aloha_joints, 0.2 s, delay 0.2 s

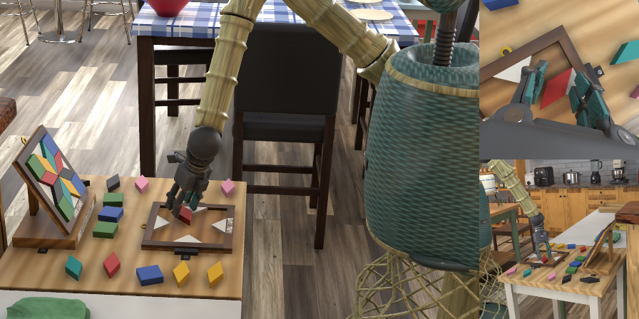R joints 131 1 30 116 97 43 136, 675 -47 47, 28 -27 -92, -69 -73 0, 50. Torso joints 597. Camera 441 1729 1021, 4 -90 -42, -100 -6 3
[2.292, 0.018, 0.524, 2.017, 1.695, 0.750, 2.381, 0.45, 0.597]

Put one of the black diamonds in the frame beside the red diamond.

[2.320, 0.052, 0.524, 2.019, 1.706, 0.762, 2.305, 0.47, 0.597]
